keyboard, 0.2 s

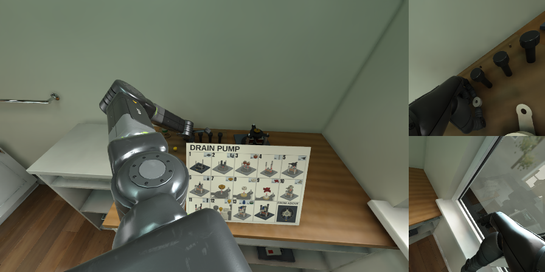R 498 178 -87, 0 100 0, 91 0 42, 96, tips 15 -12 123, 21 106 124, 4 106 125, -13 107 122, -28 104 102. L -71 643 669, 0 100 0, 1 0 -100, 13, tips 17 -27 106, 17 -66 107, 6 -44 74, -10 -40 66, -22 -39 60. Base. Head 65 41. Camera 1487, 0 65 76, 100 0 0

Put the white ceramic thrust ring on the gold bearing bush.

L> x3 thumb 0 -2 0 index 0 2 0
